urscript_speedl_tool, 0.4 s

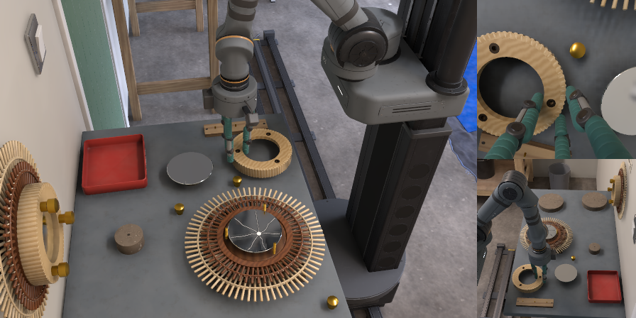R -6 844 912, 0 100 -1, -36 -1 -93, 38. Camera 886, 0 69 72, 100 0 0

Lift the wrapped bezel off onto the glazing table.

speedl(in_tool([-0.001, 0.002, 0.024, 0.00, 0.00, 0.00]), a=5)
rq_move(199)
